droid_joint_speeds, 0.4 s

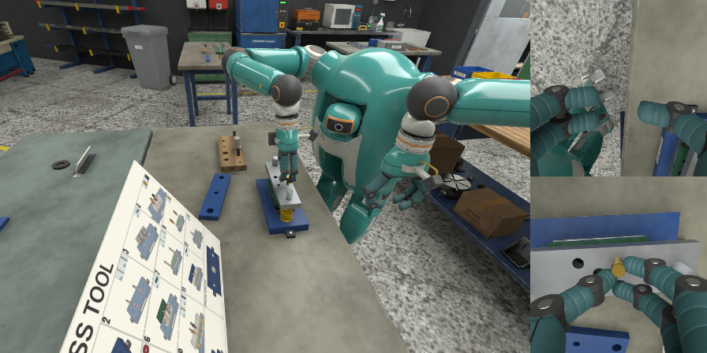R joints 103 30 -74 95 96 -85 22, 404 61 123, -1 8 -100, 43 90 7, 0, tips 0 -10 145, 12 12 147, -12 1 144. L joints 96 100 -73 126 -72 87 22, 347 330 176, 0 0 -100, 89 -45 0, 30, tips 0 24 130, 12 -23 131, -12 -23 131. Torso joints 471. Base. Camera 834 517 553, -51 -65 -57, -80 60 3

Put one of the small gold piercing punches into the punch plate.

[-0.03, -0.01, -0.02, 0.00, -0.03, 0.02, 0.00, 1.00, 0.000, 0.000, 0.000, 0.000, -0.004, 0.000, 0.000, 0.000, 0.000, 0.00, 0.00, 0.00, 0.00, 0.00, 0.00, 0.00, 0.76, 0.000, 0.000, 0.000, 0.000, 0.000, 0.000, 0.000, 0.000, 0.000, 0.000, 0.000, 0.000, 0.000]
